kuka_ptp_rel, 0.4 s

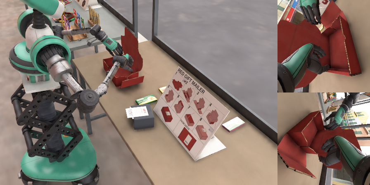R joints 30 58 -31 120 72 -44 -61, 511 -148 135, 64 6 -76, 4 99 10, 24, tips 15 27 124, 22 66 125, 4 66 125, -12 67 122, -28 68 109. L joints 44 42 -46 116 48 -63 -19, 508 76 108, 36 9 -93, -39 92 -6, 37, tips 15 -21 124, 21 -73 126, 4 -73 125, -13 -73 121, -28 -76 109. Torso joints 242. Base. Camera -134 -1527 1111, 36 71 -61, 89 -46 0

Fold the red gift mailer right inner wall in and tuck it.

R: PTP_REL {A1 0.52, A2 0.60, A3 6.97, A4 -10.26, A5 24.62, A6 -10.38, A7 -2.27}
R: GRIP(23.5)
L: PTP_REL {A1 1.51, A2 -7.04, A3 1.17, A4 -5.31, A5 0.97, A6 -8.00, A7 14.84}
L: GRIP(42.8)
L: SET_thumb({thumb_x 0.9, thumb_y 2.8, thumb_z 0.0})
L: SET_index({index_x 0.1, index_y -1.6, index_z 0.0})
L: SET_middle({middle_x 0.0, middle_y -2.2, middle_z 0.1})
L: SET_ring({ring_x 0.0, ring_y -2.5, ring_z 0.1})
L: SET_little({little_x 0.4, little_y -2.6, little_z 0.0})
